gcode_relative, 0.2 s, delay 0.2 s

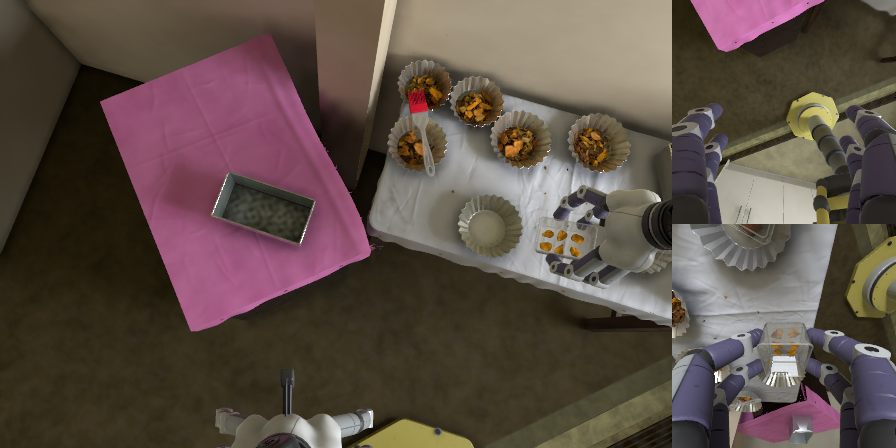R 695 -419 851, 12 23 -97, -89 46 0, 65, tips 29 -43 234, 29 47 234, -29 48 234, -29 -47 234. L 484 218 1060, 0 0 -100, -25 -97 0, 202, tips 29 117 235, 29 -117 235, -29 -117 235, -29 117 235. Camera 625 120 2039, 18 -5 -98, -24 -97 1

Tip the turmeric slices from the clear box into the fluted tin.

T1 G91 G1 X13.4 Y7.7 Z5.7 A-6.6 B2.5 C4.4 S49.6
T2 G91 G1 X0.0 Y0.1 Z0.0
